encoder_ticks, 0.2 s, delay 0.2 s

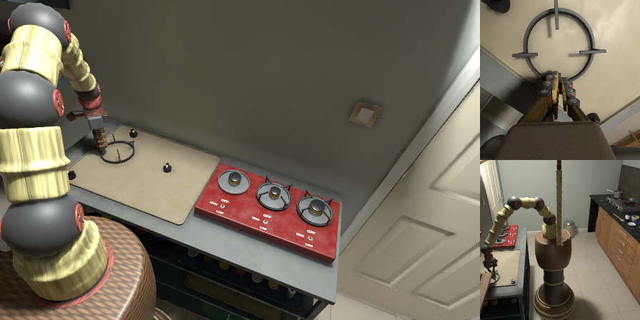R joints -32 35 33 75 1 37 79, 571 347 62, 0 1 -100, -73 -69 -1, 4. Torso joints 304. Base. Camera -166 -377 912, 72 11 -68, 28 -95 14
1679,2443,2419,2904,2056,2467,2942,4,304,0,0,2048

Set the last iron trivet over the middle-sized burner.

1729,2359,2432,2976,2052,2462,2895,0,304,0,0,2048
